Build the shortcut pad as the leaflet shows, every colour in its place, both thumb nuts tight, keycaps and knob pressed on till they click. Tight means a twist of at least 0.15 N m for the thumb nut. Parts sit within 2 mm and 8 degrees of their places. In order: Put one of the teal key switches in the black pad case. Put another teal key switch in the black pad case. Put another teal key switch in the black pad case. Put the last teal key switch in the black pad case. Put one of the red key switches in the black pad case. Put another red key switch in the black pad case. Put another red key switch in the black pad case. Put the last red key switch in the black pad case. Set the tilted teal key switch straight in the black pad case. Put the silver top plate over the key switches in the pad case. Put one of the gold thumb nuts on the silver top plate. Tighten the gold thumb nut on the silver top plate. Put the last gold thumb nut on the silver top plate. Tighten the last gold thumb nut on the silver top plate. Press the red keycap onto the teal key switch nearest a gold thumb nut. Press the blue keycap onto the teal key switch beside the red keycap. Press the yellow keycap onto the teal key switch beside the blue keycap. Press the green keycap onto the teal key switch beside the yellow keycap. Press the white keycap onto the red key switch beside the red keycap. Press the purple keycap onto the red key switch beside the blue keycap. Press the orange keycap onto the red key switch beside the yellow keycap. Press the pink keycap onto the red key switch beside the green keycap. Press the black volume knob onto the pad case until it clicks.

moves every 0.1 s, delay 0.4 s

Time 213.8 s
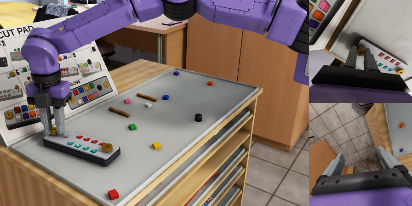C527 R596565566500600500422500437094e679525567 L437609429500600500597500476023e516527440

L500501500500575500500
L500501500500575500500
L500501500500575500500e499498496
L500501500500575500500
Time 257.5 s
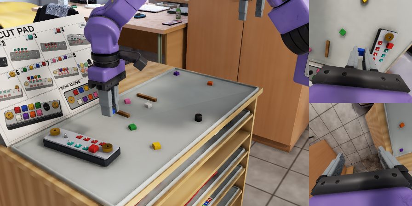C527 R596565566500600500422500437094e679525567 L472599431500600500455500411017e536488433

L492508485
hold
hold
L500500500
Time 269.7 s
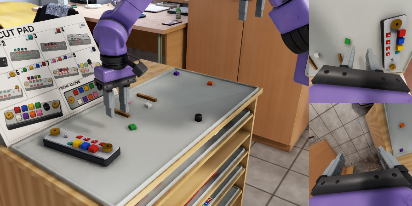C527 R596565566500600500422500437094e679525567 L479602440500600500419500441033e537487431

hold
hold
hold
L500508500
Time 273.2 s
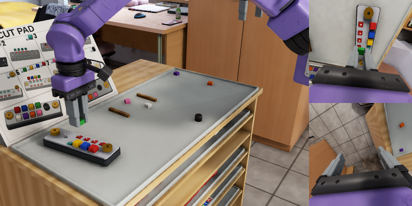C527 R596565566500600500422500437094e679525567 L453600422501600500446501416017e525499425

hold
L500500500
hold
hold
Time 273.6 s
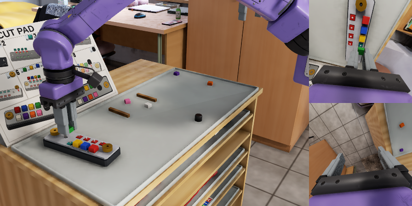C527 R596565566500600500422500437094e679525567 L449603418500600500452499412017e521505423

L501509500
L501518500
L501523500
L500521500
L500517499
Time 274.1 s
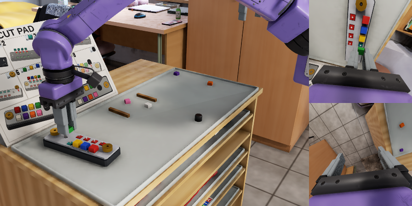C527 R596565566500600500422500437094e679525567 L449603418500600500452500412017e521505423

L500513500
L500509500
hold
hold
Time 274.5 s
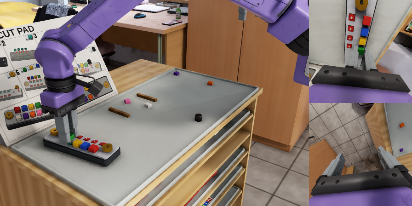C527 R596565566500600500422500437094e679525567 L449609418500600500452500412017e519508423

hold
L500502500
L500500500
L500499500
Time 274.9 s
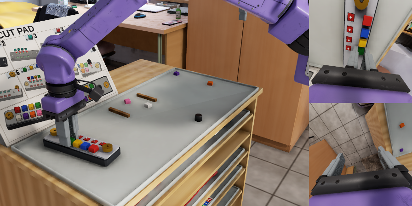C527 R596565566500600500422500437094e679525567 L449611418500600500452499412017e519510423

hold
hold
hold
hold
L500499500500500500514
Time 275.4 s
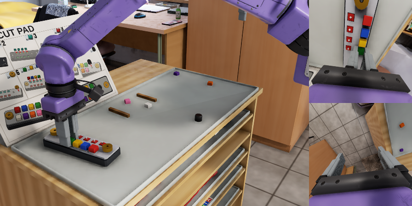C527 R596565566500600500422500437094e679525567 L449611418500600500452500412017e519510423

L500499500500500500505
hold
hold
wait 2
L500492500
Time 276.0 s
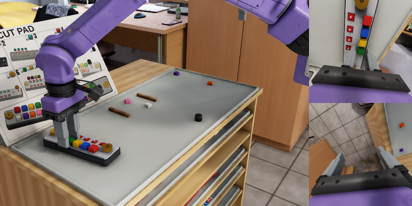C527 R596565566500600500422500437094e679525567 L449611419500600500452500412022e519509423

L501483501
L506476507500501500500
L512475516500502500511
L522479529500504500500e519472518
L530483540500505500500e522471525
L536488549500505500500
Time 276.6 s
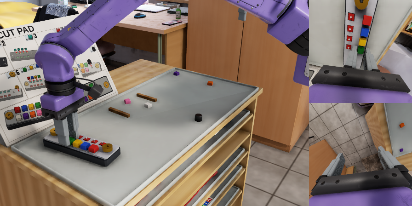C527 R596565566500600500422500437094e679525567 L449609418500600500452500412022e519508423

L540491553500505500500
L541494554500505500500
L542497554500506499500
L541499555500506499500
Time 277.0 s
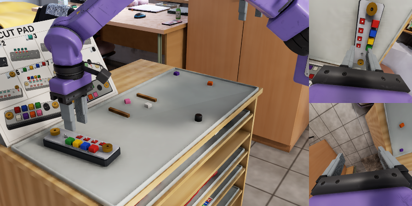C527 R596565566500600500422500437094e679525567 L454602426500600500449500414033e525500427

L541500555500506499500
L541502555500506499500
L542503555500505499500
L541506554501505500500
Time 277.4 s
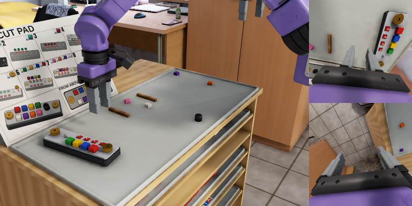C527 R596565566500600500422500437094e679525567 L467599443499600500445499417033e533492436

L540509553501505500500
L537515549501505500500
L533520543500505499500
L523523531500504499500
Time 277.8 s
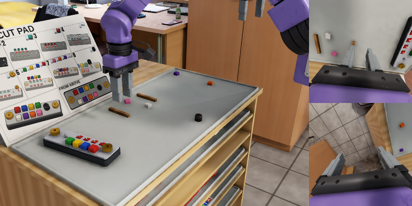C527 R596565566500600500422500437094e679525567 L481600460500600499439499421033e541488445

L514523519
L506516508
L502509503501501500500
hold
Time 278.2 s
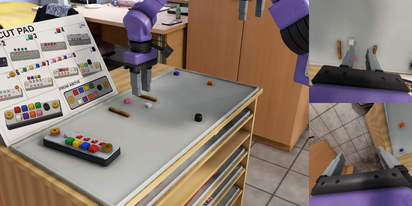C527 R596565566500600500422500437094e679525567 L493604477499600500435499424033e547489453

hold
hold
L499508500
L498516501500499500500
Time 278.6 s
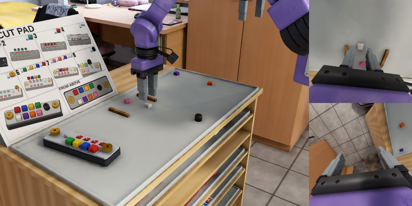C527 R596565566500600500422500437094e679525567 L497610481500600500433500425033e547492457

L499522501
L499522500
L500515500
L500508500
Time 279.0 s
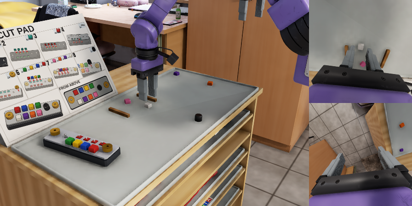C527 R596565566500600500422500437094e679525567 L497610481500600500433500426033e546492457

hold
hold
hold
L500500500500500500467
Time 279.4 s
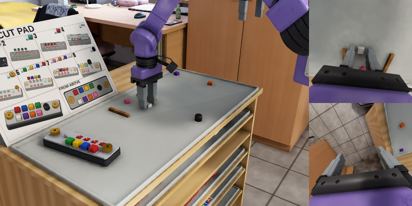C527 R596565566500600500422500437094e679525567 L496617482500600500434500425033e543496459

hold
hold
hold
hold
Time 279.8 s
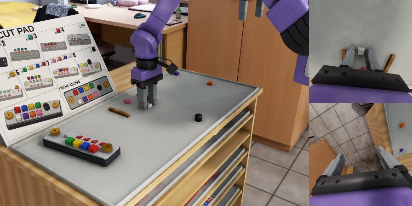C527 R596565566500600500422500437094e679525567 L496618482500600500434500425033e543496459

hold
L500491500e507495502
L500481499e511489499
L497468493500498500500e514482492
L494462484500497500500
L488463469499495500500
L482468455499495500500
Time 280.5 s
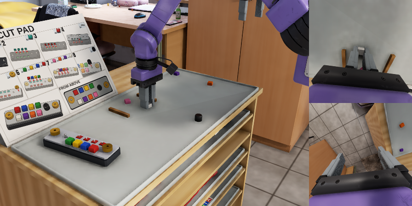C527 R596565566500600500422500437094e679525567 L496617482500600500434500425017e543496459

L477477444500494499500
L475484439500494499500
L474491437500494500500
L474495436499494500500
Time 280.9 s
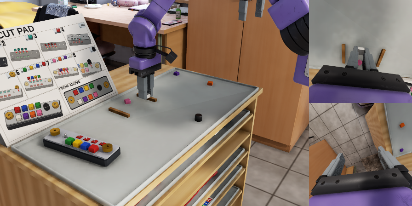C527 R596565566500600500422500437094e679525567 L495606478499600500436500424017e547490455

L474498436499494500500
L474500436499494500500
L473501436499494500500
L474502436500494501500
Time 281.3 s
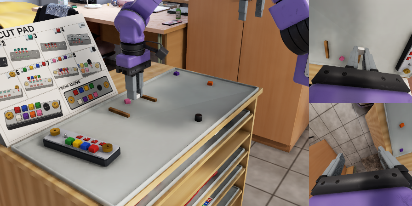C527 R596565566500600500422500437094e679525567 L487600459500600501441501419017e544486444

L475503439500495501500
L478504445500495501500
L484507459
L489508472499497500500
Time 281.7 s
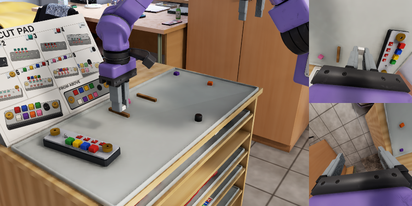C527 R596565566500600500422500437094e679525567 L478600439501600500446500416017e538487434

L494507486
hold
hold
hold
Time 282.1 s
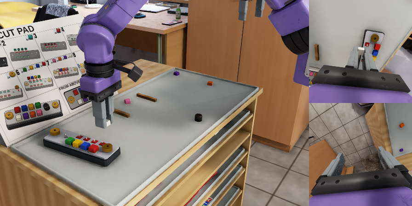C527 R596565566500600500422500437094e679525567 L470601421500600501451501413017e533490424

L501509500
L501518500500499500500
L501523500
L500521500
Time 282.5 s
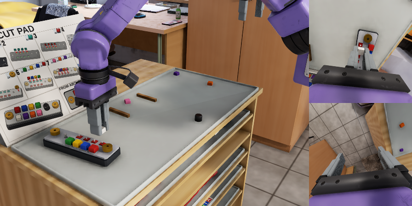C527 R596565566500600500422500437094e679525567 L469603417500600500452500412017e531492423

L500517500
L500514500
hold
L501506500
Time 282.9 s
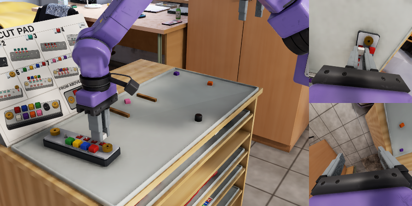C527 R596565566500600500422500437094e679525567 L469608417500600500453500412017e529494423

Le498502503
hold
hold
hold
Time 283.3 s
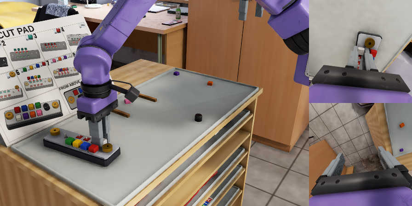C527 R596565566500600500422500437094e679525567 L469611417500600500453499412017e527496423

hold
L501502499
L501500499
L501499499
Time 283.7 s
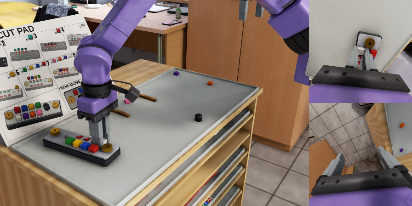C527 R596565566500600500422500437094e679525567 L469611417499600500453499412017e527496424

hold
hold
L501499500500500500515
L500499500500500500505
L500499500
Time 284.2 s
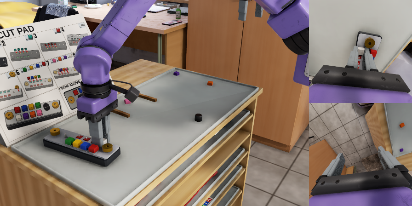C527 R596565566500600500422500437094e679525567 L469611417500600500453500412017e527496424

hold
hold
hold
L501490500
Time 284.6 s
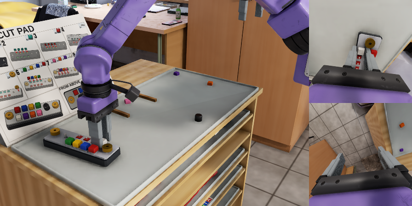C527 R596565566500600500422500437094e679525567 L469611417500600500453500412022e527496424

L501480502
L504472510
L509470521500501500511
L515473538500503500500
L521478552500504500500
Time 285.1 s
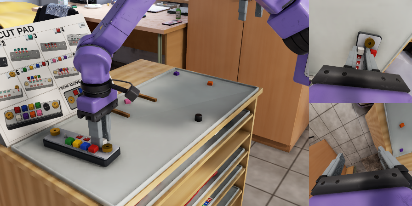C527 R596565566500600500422500437094e679525567 L469610417500600500453500412022e527495424

L525485562500504500500
L527490566500504499500
L528494568500504499500
L528497569500504499500
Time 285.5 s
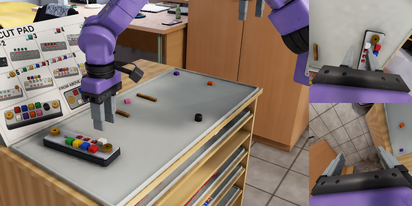C527 R596565566500600500422500437094e679525567 L472600425499600500452500412033e533489426

L528499569500504500500
L528500569500504500500e521501535
L528500569501504500500e521503534
L528500569501504499500
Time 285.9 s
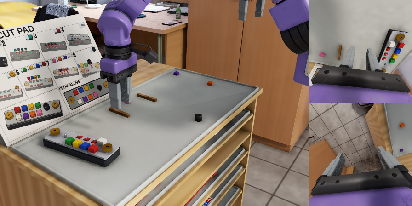C527 R596565566500600500422500437094e679525567 L481597446500600500448499415033e541485437

L528501569501504499500
L528500569501504499500
L528501569500504500500
L528500569500505500500
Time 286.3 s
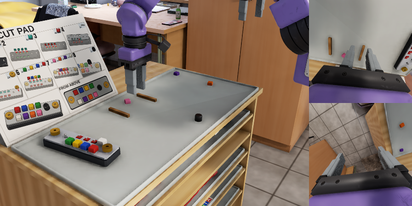C527 R596565566500600500422500437094e679525567 L490597468499600499444499417033e548485448

L528500569500505500500
L528500569501504500500
L528500569501504500500
L528501569501504500500e508519523
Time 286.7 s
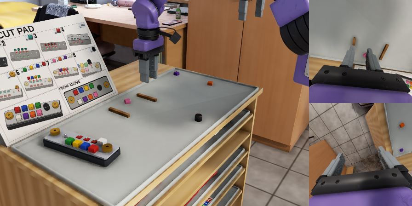C527 R596565566500600500422500437094e679525567 L499597490500600499441499420033e554487458

L528502569501504500500e501522521
L528504569501504499500e495526519
L527507568501504500500e491531520
L527511567501504500500e489538522
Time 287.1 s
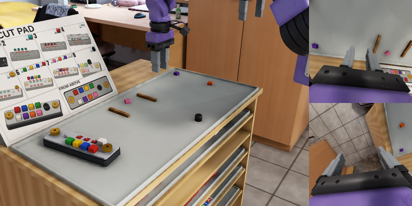C527 R596565566500600500422500437094e679525567 L508597512500600499437499423033e560492467

L525518563501504500500e490544522
L522525556501504500500
L515529540
L509529524501502500500
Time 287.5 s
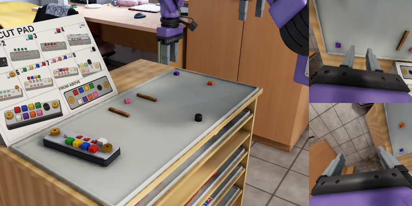C527 R596565566500600500422500437094e679525567 L518598534500600499433499426033e560500474

L504520510
L501511503
hold
hold
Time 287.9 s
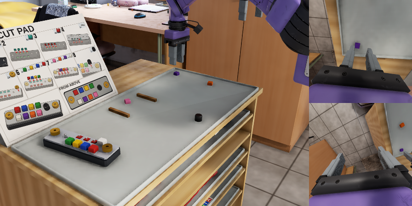C527 R596565566500600500422500437094e679525567 L525606551500600499430500428033e557515481

hold
L497508501
L496516503
L496522503
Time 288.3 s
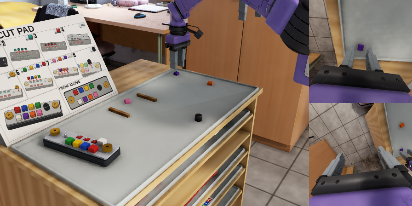C527 R596565566500600500422500437094e679525567 L525610553500600500430500429033e557520483

L498522502
L499516501
hold
hold
hold
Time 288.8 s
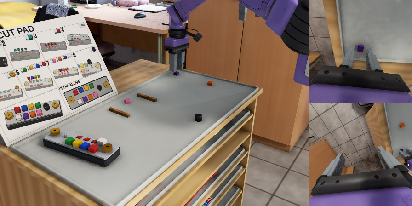C527 R596565566500600500422500437094e679525567 L524614553500600500430500429033e556524484

L500500500500501500467
hold
hold
hold
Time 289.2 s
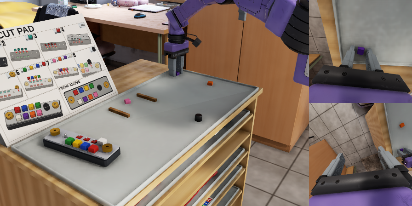C527 R596565566500600500422500437094e679525567 L524618554500600500430500429033e556527484

hold
hold
L500490499
L500478498
L497464492500499500500
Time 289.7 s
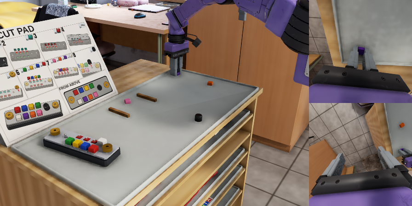C527 R596565566500600500422500437094e679525567 L524618554500600500429500429017e556527484

L493457482500498500500
L485457466500496500500
L479463452499496500500
L474473441499496500500
L473481435499496500500
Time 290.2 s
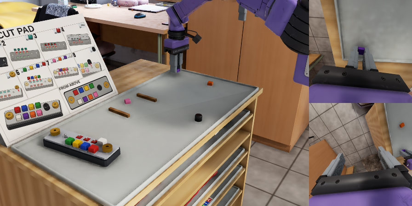C527 R596565566500600500422500437094e679525567 L524613553500600500429500429017e556523483

L472488433499496499500
L471493432499496499500
L471497431499496499500
L470499431499496500500
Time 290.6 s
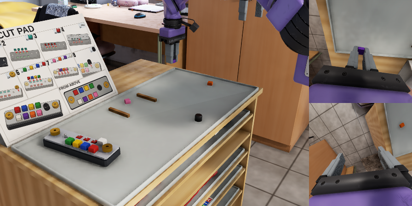C527 R596565566500600500422500437094e679525567 L518600541499600501432500427017e555506476

L470500431499496500500
L471500432500496500500
L471500432500496500500
L471500431500496500500
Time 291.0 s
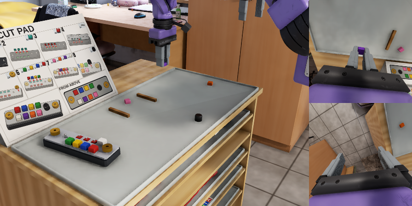C527 R596565566500600500422500437094e679525567 L509597519500600500436500424017e552495465

L471500432499496500500
L471500432499496500500
L471500432499496500500
L471500432499496500500
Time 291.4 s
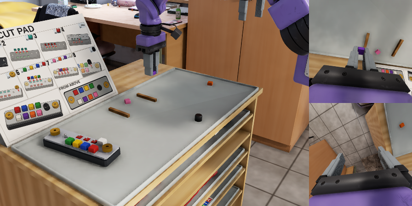C527 R596565566500600500422500437094e679525567 L499597498500600501439500421017e547489453

L471500432499496500500
L471500432500496500500
L471501432500496500500
L470501433500496501500
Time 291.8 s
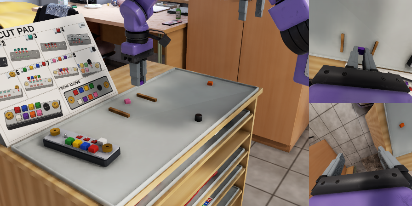C527 R596565566500600500422500437094e679525567 L489597476500600500443500418017e542486442

L470502433499496501500
L471503433499496501500
L473506436499496500500
L475509441
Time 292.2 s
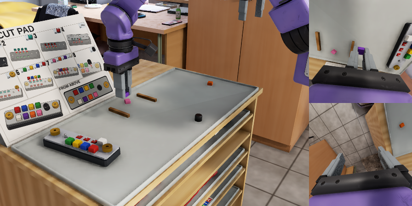C527 R596565566500600500422500437094e679525567 L479597454500600501446501416017e537486430

L480513454499497500500
L487515469
L493512484
hold
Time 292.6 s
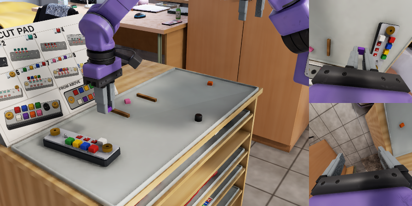C527 R596565566500600500422500437094e679525567 L469598433500600500450500413017e533489419

hold
hold
hold
L500509500
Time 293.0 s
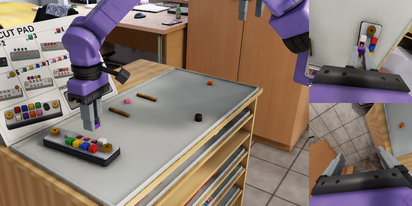C527 R596565566500600500422500437094e679525567 L464602420500600500452500412017e529494414

L500518501
L500523500
L499521500
L499517500
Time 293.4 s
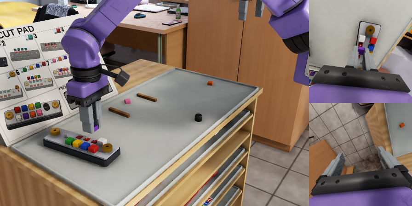C527 R596565566500600500422500437094e679525567 L463603420500600500452499412017e528494413

L500514500
L501509500
L501506500
hold
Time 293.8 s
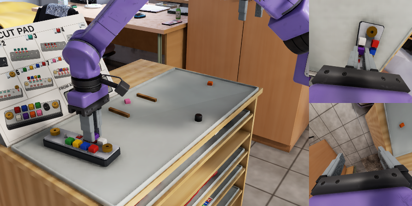C527 R596565566500600500422500437094e679525567 L463609420500600499452500412017e526498414

hold
L500502500
L500499500
hold
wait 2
